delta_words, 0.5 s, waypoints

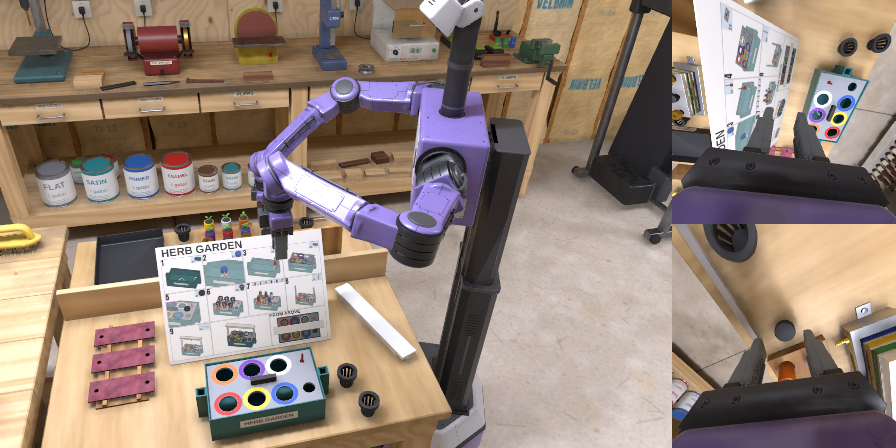R -181 1081 1513, 0 100 0, -1 0 -100, 54. L -99 839 1053, 0 100 0, 25 0 -97, 30. Base. Camera 1152, 2 59 81, 100 -4 0

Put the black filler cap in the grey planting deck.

R left 5 down 25 L near 1 B500500500
